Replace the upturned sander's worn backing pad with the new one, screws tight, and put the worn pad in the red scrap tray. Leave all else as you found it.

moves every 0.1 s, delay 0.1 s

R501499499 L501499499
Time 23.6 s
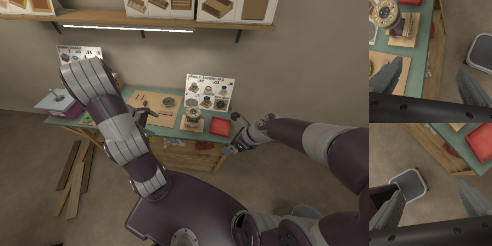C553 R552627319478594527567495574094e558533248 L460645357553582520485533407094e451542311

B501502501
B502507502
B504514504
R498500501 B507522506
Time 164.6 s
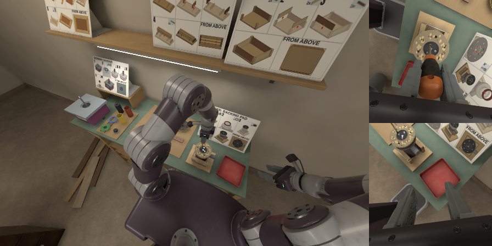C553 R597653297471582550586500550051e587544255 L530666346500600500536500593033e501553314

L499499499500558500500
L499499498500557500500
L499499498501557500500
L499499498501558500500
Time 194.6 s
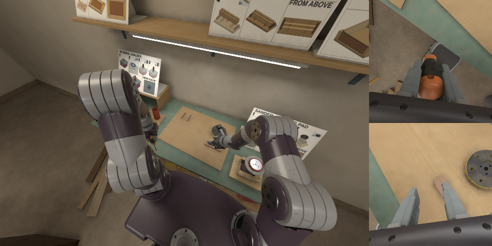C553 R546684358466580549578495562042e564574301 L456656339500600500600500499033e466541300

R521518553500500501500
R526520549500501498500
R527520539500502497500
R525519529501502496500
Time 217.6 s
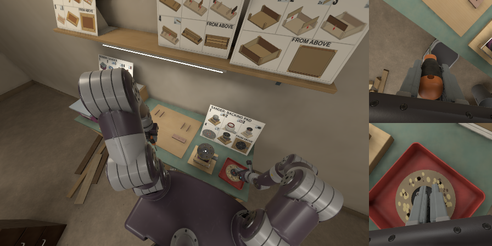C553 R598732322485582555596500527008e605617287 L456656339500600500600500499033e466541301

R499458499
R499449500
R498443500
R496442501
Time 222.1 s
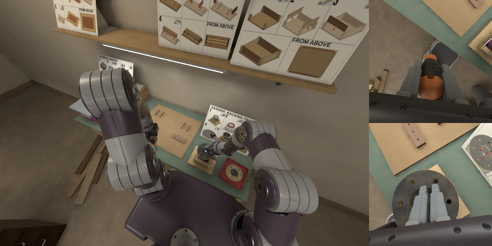C553 R539700351463582543576500565008e560586305 L456657339500600500600500499033e466541301

hold
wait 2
R500499499
R500496499
R500493498
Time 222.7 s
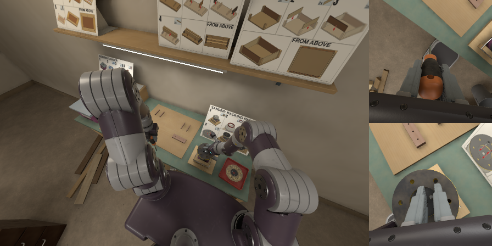C553 R539700351463582543576500565016e560587305 L456657339500600500600500499033e466541301

R501488498
R504485497501501500500
R512487492500503500500
R522490487500505500516
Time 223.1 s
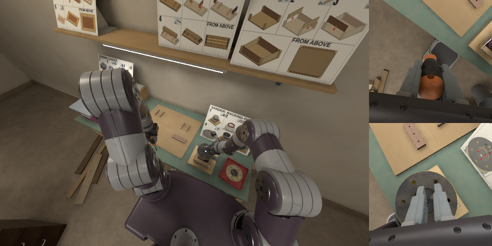C553 R540696350463582544577500564016e561583304 L456657339500600500600500499033e466541301

R535494481500508500500
R546498475500511500500
R555500470500513500500
R560500467500514500500
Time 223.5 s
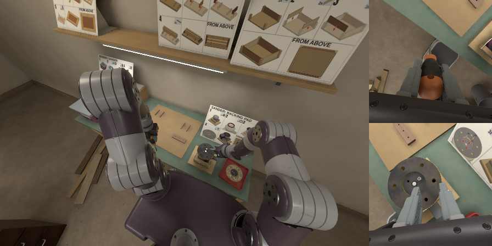C553 R553694343468582548583500555032e569579299 L456657339500600500600500499033e466541301

R561501466500515500500
R559504467500515500500
R551513472500512499500
R541523478499510499500
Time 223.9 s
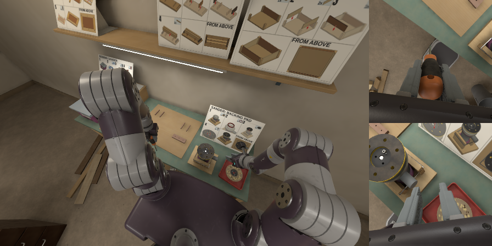C553 R578694330478581554593501537032e586579289 L456657339500600500600500499033e466541301

R528535485499507499500
R517545491500505499500
R507552495
R502554498e509554509 Le499500500
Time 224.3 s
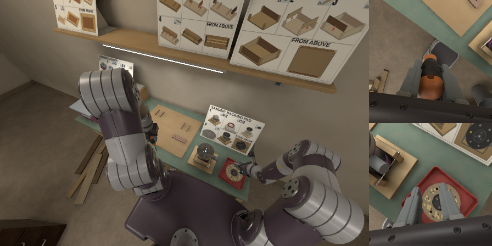C553 R591708324484582556596501527032e597592287 L456657339500600500600500499033e466541301

R500548499
R500540498
R500527498
R499516498
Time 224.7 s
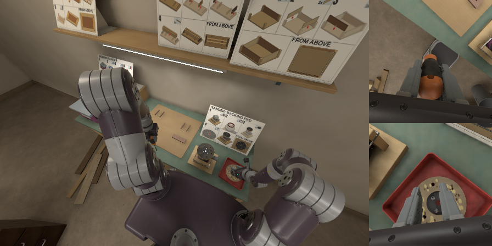C553 R591728324484582556596500527032e600612289 L456656339500600500600500499033e465541301

R499507499
hold
hold
hold
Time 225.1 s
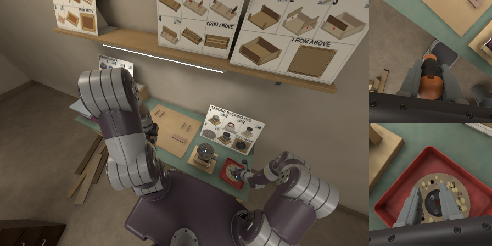C553 R591733323485582556596500526032e600616289 L456656339500600500600500499033e466541301

hold
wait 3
R499501499500500500496
R500504499
R500508499500500500496
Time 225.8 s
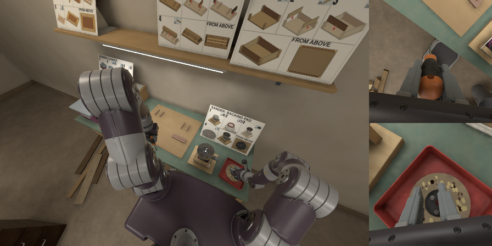C553 R591733324485582555596500526028e599616289 L456656339500600500600500499033e466541301

R500510499
R499508499500500500496
R500505499
R500502499
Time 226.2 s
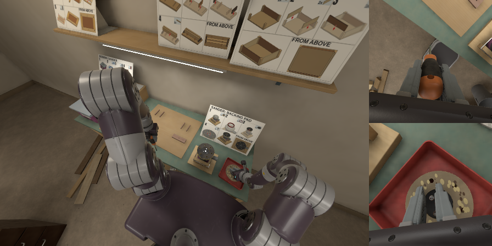C553 R591737324485582555596500527020e599620289 L456656339500600500600500499033e465541301

hold
hold
R500499499500500500496
hold
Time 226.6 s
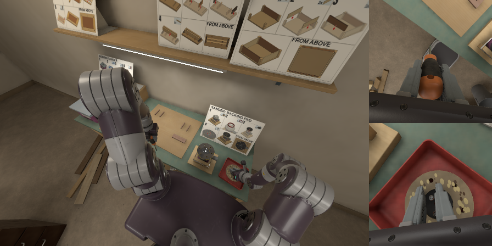C553 R591737324485582555596500527016e599621289 L456656339500600500600500499033e466541301

R500499499500500500496
hold
R499499499500500500497
hold
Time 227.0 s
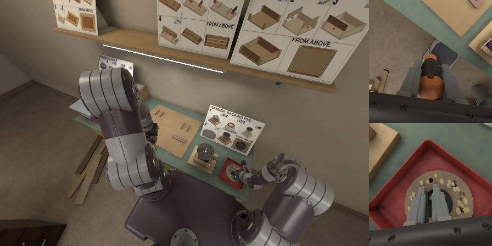C553 R591737324485582555596500527009e600621289 L456656339500600500600500499033e466541301

R499500499500500500497
hold
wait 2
R500497499
R500494499
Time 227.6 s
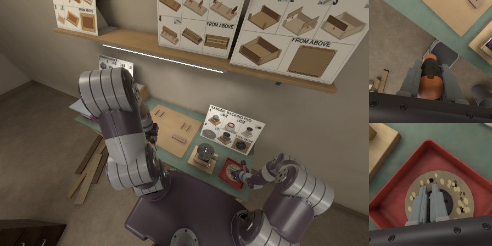C553 R591737324485582555596500527008e599621290 L456656339500600500600500499033e466541301

R500489499
R500483499
R500476499
R499470499
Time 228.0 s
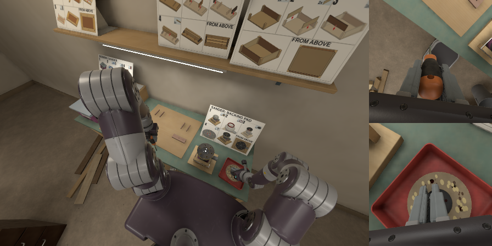C553 R591733323485582555596500526008e599617289 L456656339500600500600500499033e465541301

R499460499
R499451500
R499444500
R496442501
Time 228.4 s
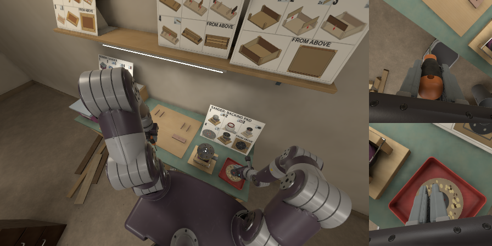C553 R591717323485582555596500526008e598601288 L456656339500600500600500499033e465541301

R489448504500497501500
R480456508500495501500
R467469513500492501500
R456479518500490500500
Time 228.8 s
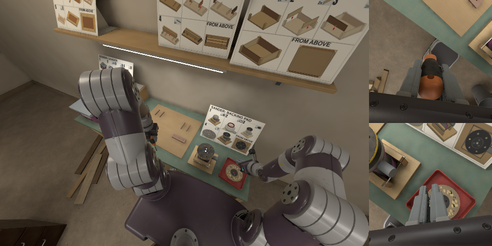C553 R587696325483582555596500529008e592580286 L456656339500600500600500499033e466541301

R446489522500488500500
R439495524501487501500
R435498526501486501500
R435499525500485501500
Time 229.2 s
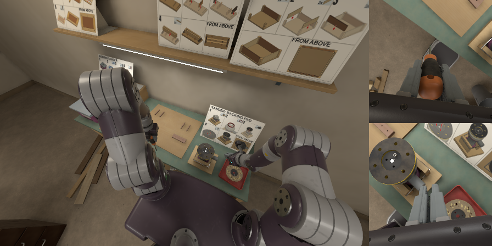C553 R566690334476582551590499544008e576575291 L456656339500600500600500499033e466541301

R441499523500486501500
R449499520501488501500
R460502515501491501500
R471506510501494501500
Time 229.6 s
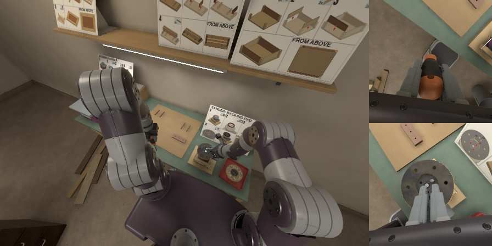C553 R542690344466582546580500560008e561576297 L456656339500600500600500499033e466541301

R484511505500496501500
R493514502
R499512500
R500508498501500500500
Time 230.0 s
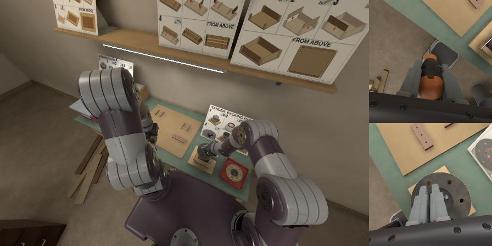C553 R533695347463582543576500565008e556581301 L456656339500600500600500499033e466541301

R501504498
hold
hold
hold
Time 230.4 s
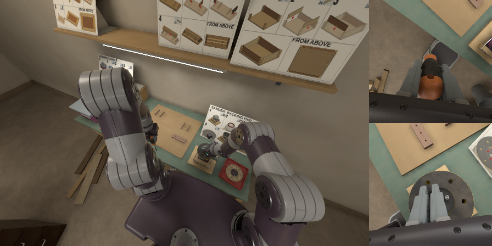C553 R533697347463582544576500565008e556584302 L456656339500600500600500499033e466541301

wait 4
R501500499
R501502499
R501503499
R500502498
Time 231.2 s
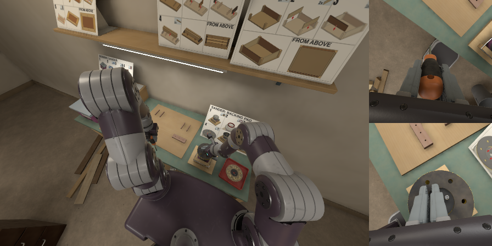C553 R533698347463582544576500565008e556584302 L456656339500600500600500499033e466541301

R500501499
hold
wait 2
R501500498
R501501498
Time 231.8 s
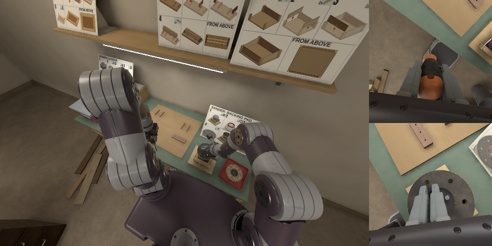C553 R533699347463582544576500565008e556585302 L456656339500600500600500499033e466541301

R500502498
R500502498
hold
R501500499500500500508
